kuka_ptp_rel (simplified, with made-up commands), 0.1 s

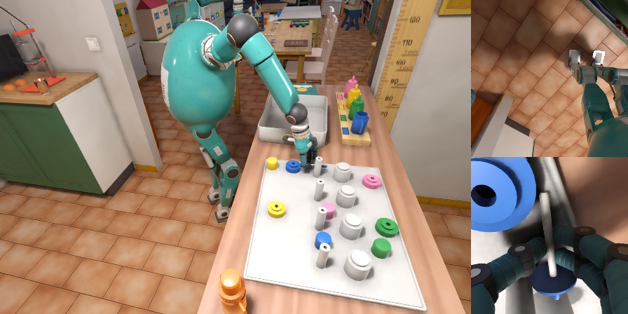R joints 46 123 -102 100 -23 17 82, 198 -680 847, 30 -8 -95, 78 59 20, 2, tips 0 -10 145, 12 9 146, -12 10 147. L joints 95 101 -63 125 -65 96 -42, 329 331 1099, 0 -1 -100, 0 -100 1, 126, tips 0 75 145, 12 -74 147, -12 -74 147. Torso joints 476. Base. Camera -302 -1292 1475, 25 75 -61, 93 -36 -6

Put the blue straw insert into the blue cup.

R: PTP_REL {A1 -0.68, A2 0.64, A3 1.04, A4 0.41, A5 -0.61, A6 0.38, A7 0.77}
R: GRIP(0.2)
